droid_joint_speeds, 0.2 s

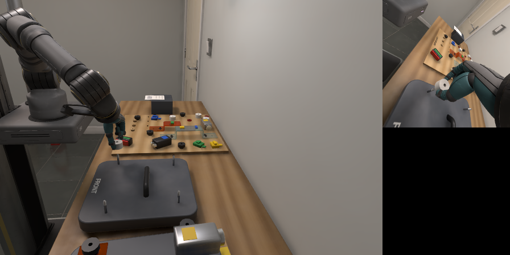R joints 79 47 36 77 7 82 -121, 358 -299 107, 0 0 -100, 33 94 0, 14, tips 13 21 104, 13 56 105, 6 38 53. Torso joints 577. Base. Camera 478 -911 424, 14 90 -40, 99 -14 5

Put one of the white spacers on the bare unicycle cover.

[-0.01, 0.10, -0.04, 0.05, -0.03, -0.13, -0.06, 1.00, 0.000, 0.000, 0.000, 0.000, 0.000, 0.000, 0.000, 0.000, 0.000, 0.000, 0.000, 0.000, 0.00]
